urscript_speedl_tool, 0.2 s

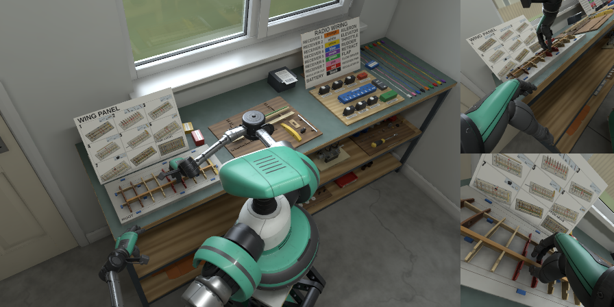R -181 1189 909, -7 100 3, -43 -6 90, 16, tips 15 31 124, 24 62 126, 6 62 125, -10 40 65, -22 40 59. L -285 1233 621, 23 93 28, 11 26 -96, 96, tips 15 12 123, 21 -106 124, 4 -106 125, -13 -107 122, -28 -104 102. Base. Camera 2106, 3 75 66, 100 -4 0

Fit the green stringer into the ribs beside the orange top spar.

speedl(in_tool([-0.095, 0.048, -0.081, 0.02, -0.02, -0.02]), a=5) # right
rq_move(211) # right
set_thumb([0.000, 0.000, 0.000]) # right
set_index([0.000, 0.000, 0.000]) # right
set_middle([0.000, 0.000, 0.000]) # right
set_ring([0.000, 0.000, 0.007]) # right
set_little([0.005, 0.000, 0.003]) # right
speedl(in_tool([0.000, 0.000, 0.000, 0.00, 0.00, 0.00]), a=5) # left
rq_move(0) # left
set_thumb([0.000, 0.000, 0.000]) # left
set_index([0.000, 0.000, 0.000]) # left
set_middle([0.000, 0.000, 0.000]) # left
set_ring([0.000, 0.000, 0.000]) # left
set_little([0.000, 0.000, 0.000]) # left
set_base([0.000, 0.000, 0.00])
